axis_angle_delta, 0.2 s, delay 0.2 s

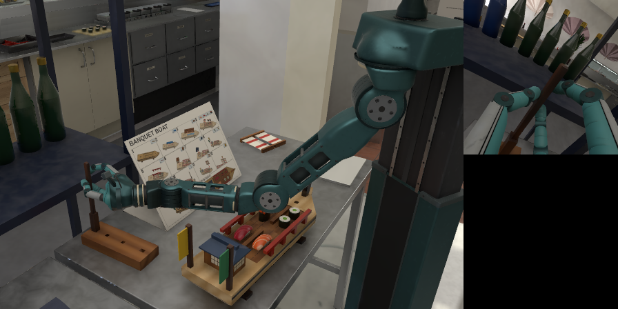R 663 -428 200, 56 -83 -1, -83 -56 -1, 25, tips 0 -9 153, 23 13 153, -23 13 153. Base. Camera 790 665 831, -41 -79 -46, -89 45 2

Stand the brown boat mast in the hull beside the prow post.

position: 0.0 0.0 1.2; gripper: 1.0; thumb: 0.0 0.5 -0.2; index: 0.0 0.0 0.0; middle: 0.1 0.0 0.0
base: 0.0 0.0 0.0
